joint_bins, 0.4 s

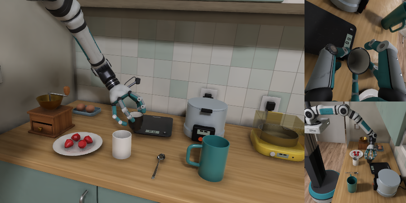R joints 1 77 59 -49 61 -125, 706 -178 991, -8 -66 -75, -92 34 -20, 70, tips 0 -35 147, 48 -16 146, 23 38 151, -30 40 146, -48 -16 146. Torso joints 933. Camera -78 -456 1324, 92 24 -30, 27 -96 6

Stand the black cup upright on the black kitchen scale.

136 134 108 111 100 83 89 128 128 128 128 128 128 128 128 128 128 128 128 128 128 128 128
